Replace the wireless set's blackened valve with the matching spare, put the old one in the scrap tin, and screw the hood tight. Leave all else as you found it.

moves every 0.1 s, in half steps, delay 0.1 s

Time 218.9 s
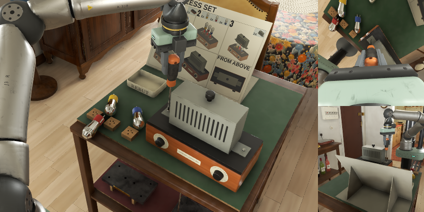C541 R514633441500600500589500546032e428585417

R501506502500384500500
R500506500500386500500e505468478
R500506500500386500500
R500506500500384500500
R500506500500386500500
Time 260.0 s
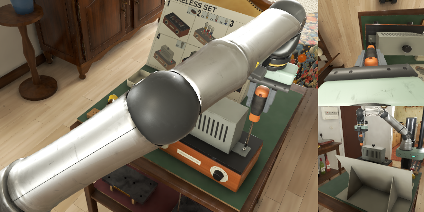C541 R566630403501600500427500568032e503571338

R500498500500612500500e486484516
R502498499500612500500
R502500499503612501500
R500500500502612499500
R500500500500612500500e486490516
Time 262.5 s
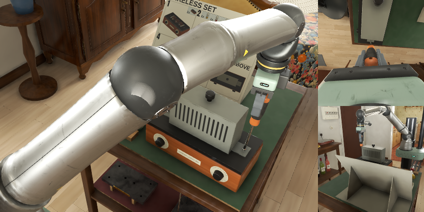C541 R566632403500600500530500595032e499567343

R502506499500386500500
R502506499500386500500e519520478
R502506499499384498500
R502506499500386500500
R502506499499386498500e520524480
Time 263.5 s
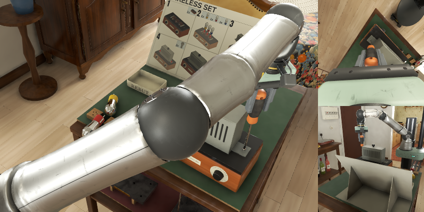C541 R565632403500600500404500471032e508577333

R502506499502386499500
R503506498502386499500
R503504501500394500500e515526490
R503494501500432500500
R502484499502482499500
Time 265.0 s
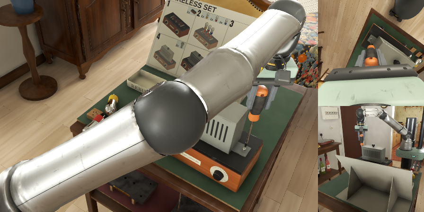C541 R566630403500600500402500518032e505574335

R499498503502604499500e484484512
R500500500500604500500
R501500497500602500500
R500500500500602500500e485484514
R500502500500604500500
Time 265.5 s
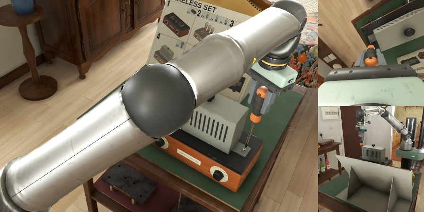C541 R566630403500600500452500588032e502570339

R502508499500596500500
R498512501502558499500
R500514500502520499500
R502508499
hold
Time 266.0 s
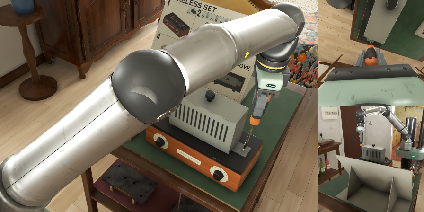C541 R566632403500600501517499598032e499567342

hold
R501506502500454500500e511510488
R501506502499410498500
R501506502500396500500
R502506499500394500500e518520479
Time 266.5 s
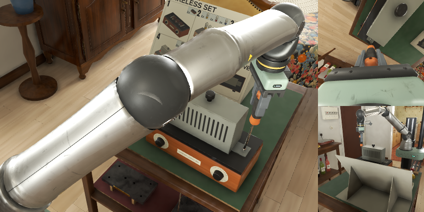C541 R566632403500600500475500597032e502570340

R502506499500394500500
R502506499502396499500e518520479
R500506500501394497500
R500506500501394497500
R502506499500394500500e518524484
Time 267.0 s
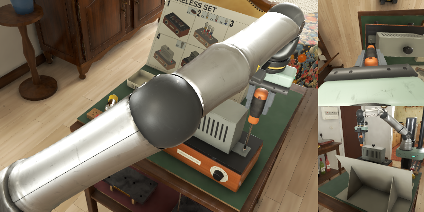C541 R565632403500600500405500531032e506574335

R503506501500394500500
R502506499500394500500e518526484
R500506500501394497500
R502506499502394499500
R502506499500394500500e517526486
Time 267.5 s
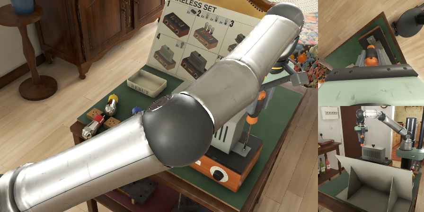C541 R565632403500600500416500445032e509579332

R503506501500394500500
R502506499502402499500
R502506499502438499500
hold
hold
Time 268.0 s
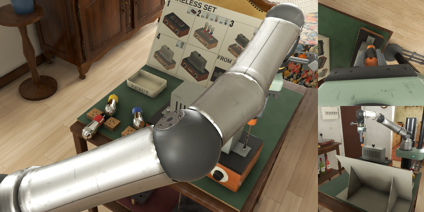C541 R565632403500600500487500401032e513584330

hold
R501482502500498500505e499500503
R495462496499498498500e493490500
R465462479496502493500e475466471
R431474463492506488500e456448443
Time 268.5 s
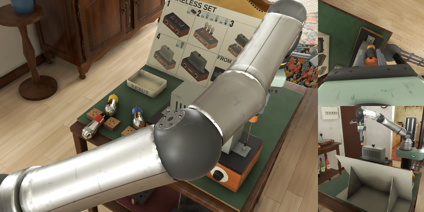C541 R565628403500600500488500401032e512583330

R409488468491508487500
R400500488490508485500
R401504520490508485500
R406502546491508487500e468460532
R411504561491508489500e477470550
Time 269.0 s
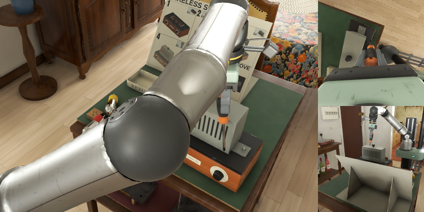C541 R539626400516598491480494402032e497566323

R413504565492506488500e478470562
R413504565494506487500e475472566
R413506565493506485500e474478571
R413506565491506487500e476484577
R414504567493508485500e476488582
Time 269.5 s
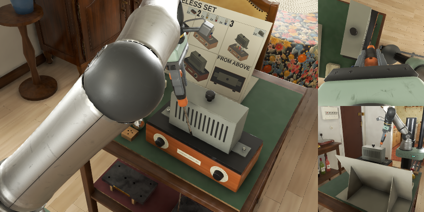C541 R515627418527594482472490404032e490559342

R418500569493508485500e476494589
R427494575493506485500e477504598
R445478585494508483500e477516605
R465462591492508479500e471522611
R490452592492508479500e453518608
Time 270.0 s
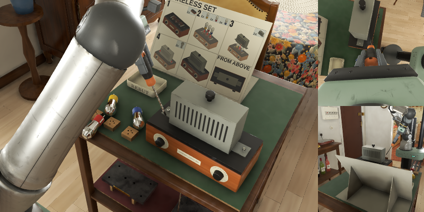C541 R496625437538589474464488407032e484560363

R506446591494508480500e437516602
R511450595494506480500e432528605
R511464602493506478500e429546616
R506490603493506478500e427566620
R499514598494504480500e423584618
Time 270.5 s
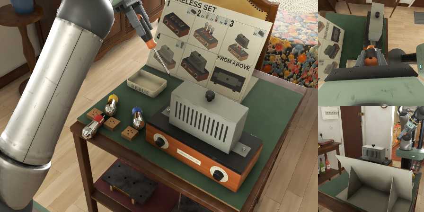C541 R497613463551578464454489412032e468568394

R487546580494504480500e427584594
R474576557493504478500e437570569
R471592528494504480500e459546543
R468600509495504484500
R473604498495504484500
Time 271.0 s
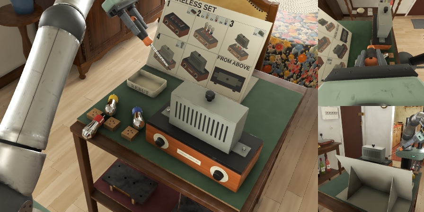C541 R491630482564563456448494415032e450589418

R478606500496504483500
R486608500496504483500
R492606498495504484500
R499600498496504486500
R503588498497502488500
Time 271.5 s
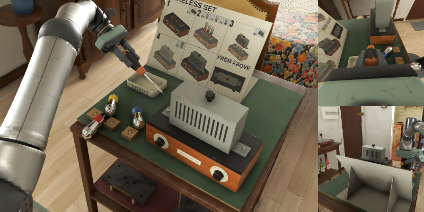C541 R486657481570552451444498417032e446600423

R505570497
R503554498501500497500
R501540502e504530510
R496532505e501530509
R492530505e498530508
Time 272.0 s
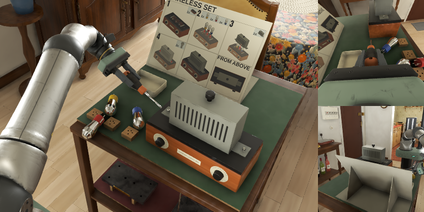C541 R487676481573547450443501418032e446614428

R490532506500500500505
R493536507
R492538505
R493536504
R496532505
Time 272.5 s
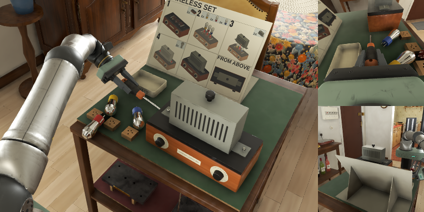C541 R485685483573546449443501418032e443623430

R498528504
R498524501
R500512500
R500504500
hold
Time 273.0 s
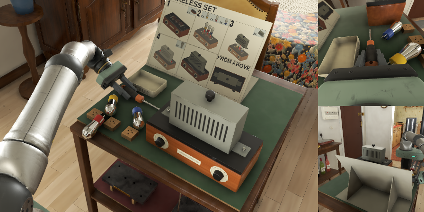C541 R484690483573546450443501418032e443627430

R500502500499500503500
hold
hold
R500504500501500502511
hold
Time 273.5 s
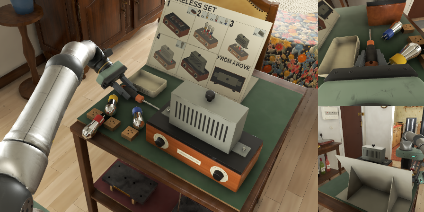C541 R484690483573547450443500418040e443627430

hold
hold
hold
hold
R500472500
R502442499502500499510
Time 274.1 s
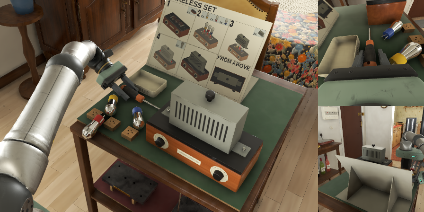C541 R484690483572547450443500418043e443625430

R506416494511504498500
R511404488523508499500
R516398480535512499500
R521398477542516499500e537374446
R523400476544518503500
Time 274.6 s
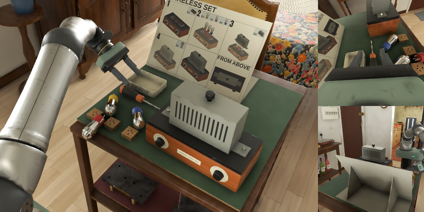C541 R487665480570556456438518424053e450595421

R523400476544520503500
R521400477544522503500
R523400476545524504500
R527402471545524507500
R531408466545526507500
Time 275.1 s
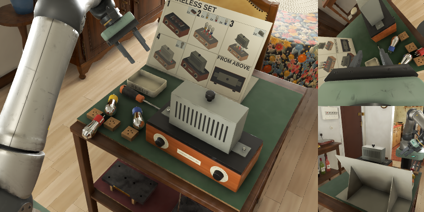C541 R493640474562573469425542449053e454573405

R540420455546530509500
R552434443548532512500
R560452434546534513500
R565470428543532515500
R569488425539530516500
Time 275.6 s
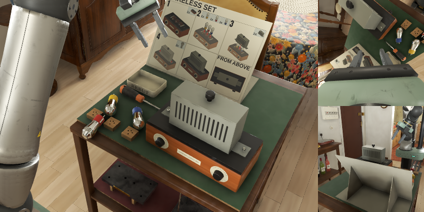C541 R507619458546588492411546498053e457551374

R572498423537530517500
R570504424535532518500
R569508423533532519500
R569516423533530519500
R569526425532530520500
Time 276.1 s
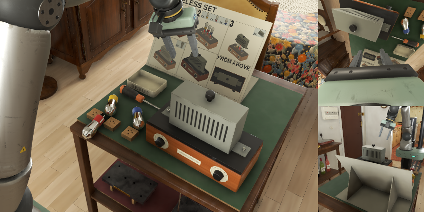C541 R527620437531594512411525539053e457545356

R561534435527528521500e527500464
R551542446523524518500e532504472
R534550464515516512500
R517556486506506506500
R506556498502502503500
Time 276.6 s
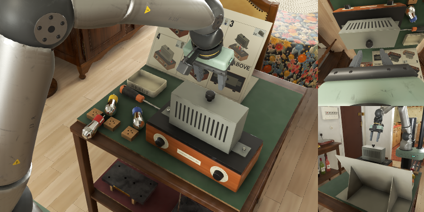C541 R540631423521594527420501560053e465546351

R503548501
R498528501
hold
R500500500
hold
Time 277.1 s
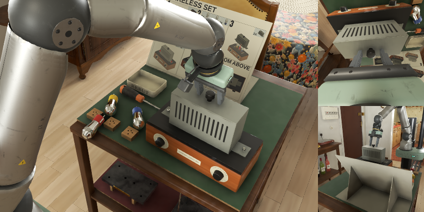C541 R541640423520594527420500560053e467547352

hold
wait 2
R500500500500500500460
R500500500500500500460
R500500500500500500462
hold
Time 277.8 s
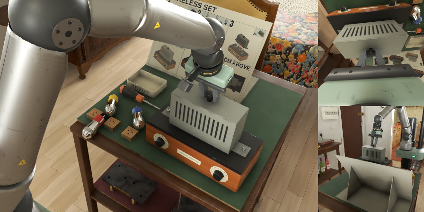C541 R541640423520594527420500560025e467547352

R500498500
R500496500500498500500
R500492500
R502488499
R500488500
R500490500
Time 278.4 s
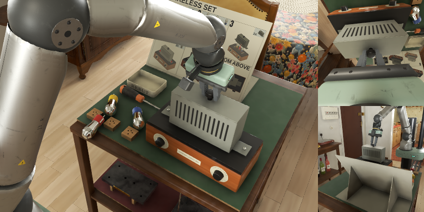C541 R541638423520594527419500559025e467547352

R500492500
hold
hold
hold
R500470500
R500440500
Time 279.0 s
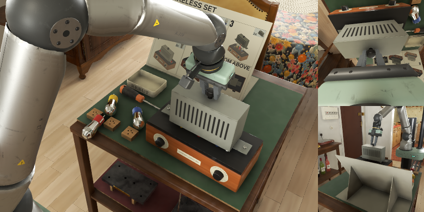C541 R541637423520594527419500559025e466547351

R499422498
R500414500
R501410502
R505412508
R525432532
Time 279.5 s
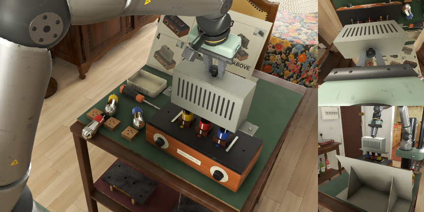C541 R541614423520594527419500559025e461545350

R545454559
R558482579
R562506586
R557538578
R547568563
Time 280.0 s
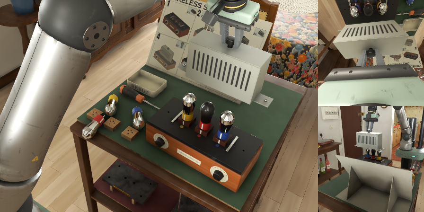C541 R554608442520594527419500559025e479557365

R529590538
R514604517
R504608507
R502610503
R501608502e525524505
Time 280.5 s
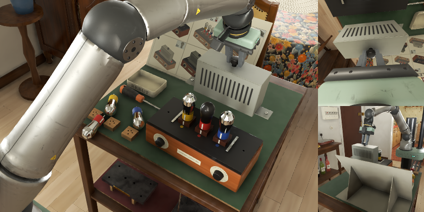C541 R560635450520594527420500559025e487565370

R501600502
R500580500
R500556500
R499534498
R500522500
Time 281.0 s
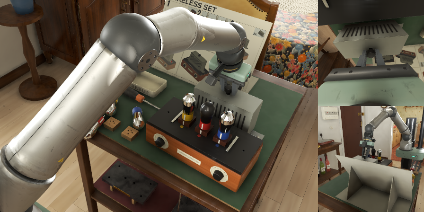C541 R561658450520594527420500559025e491570373

R498518501
R500516500
R499508498
R499502498
hold
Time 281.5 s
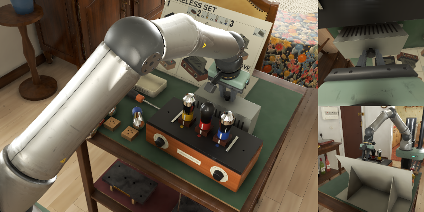C541 R561662450520594528419500559025e492571373

hold
R500502500500500500527
hold
hold
hold
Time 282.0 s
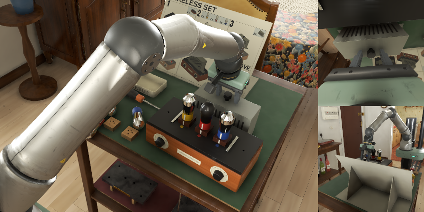C541 R561662450520594527419500559052e492571373

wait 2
R499474498
R497446495500496500497
R486428483502482503500
R476428470503464508500
R468446457506444510500
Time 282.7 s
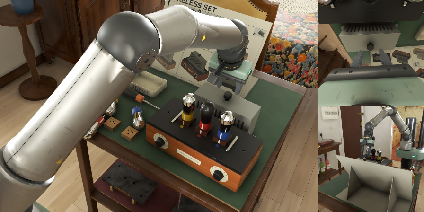C541 R559650448516594530414498551049e490567369

R462470451513432509500
R461480447517428508500
R458480446520428506500
R458480446525430503500
R458482446532434501500
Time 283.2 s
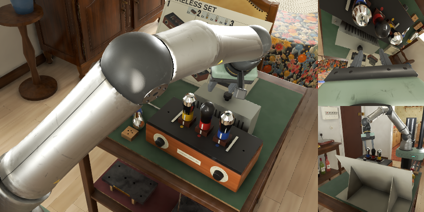C541 R548642434486589544401491488049e495564348

R460494452533440500500e530524417
R467510459531448500500
R478534476519466500500
R486552492510486501500
R492556503
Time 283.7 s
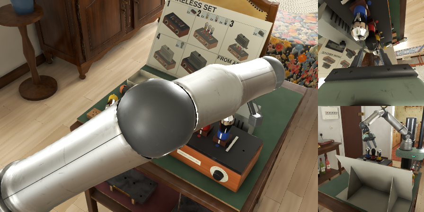C541 R539647424465577554416500445049e503571329

R498548501
R499528503
hold
hold
R500500500500498500460
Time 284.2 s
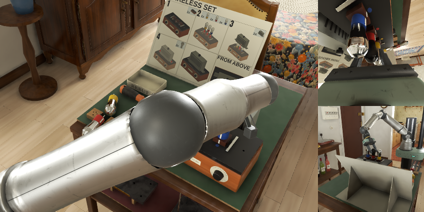C541 R539653424465576554416500445049e505574329

R500500500500498500460
R500500500500500500460
R500500500500502500490
R500498500500500500490
R500488500500500500490
R500478500
R500472500
